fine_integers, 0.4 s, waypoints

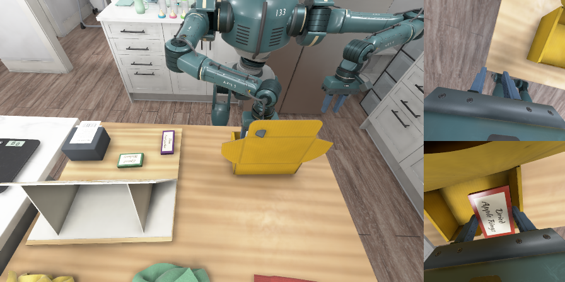R 483 -4 109, -1 -3 -100, 9 -100 2, 73. L 346 283 161, 15 1 -99, 9 -100 0, 34. Base. Camera 954 -128 660, -64 -4 -77, -7 100 2
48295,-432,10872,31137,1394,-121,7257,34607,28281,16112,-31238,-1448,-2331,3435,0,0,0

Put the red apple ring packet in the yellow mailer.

48867,-43,3889,31221,1521,-85,6313,34632,28235,16128,-31243,-1447,-2328,3434,-7,-4,1
